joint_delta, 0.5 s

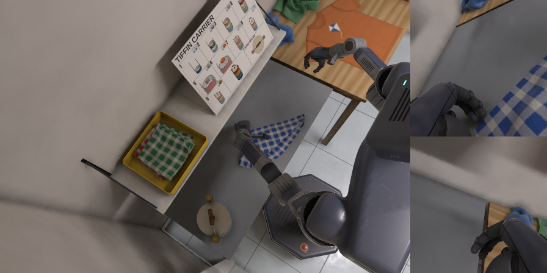R joints -67 -39 92 80 69 -55 -28, 375 -477 177, 4 25 -97, 98 -18 0, 28, tips 15 25 125, 24 68 125, 6 69 125, -10 40 66, -22 39 60. L joints -31 32 11 29 30 -34 -55, 490 -87 24, -5 -2 -100, -57 82 1, 28, tips 15 -25 124, 24 -68 125, 6 -68 125, -10 -40 66, -21 -39 59. Torso joints 807. Base. Camera 206 372 1484, 29 -21 -93, -82 -56 -13

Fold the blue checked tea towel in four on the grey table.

R499500501499500500500501t500500500i500500500m500500500r500500499l500500499 L505515504454522525465499t500500500i500499500m500500500r500500500l500500500 B500500500
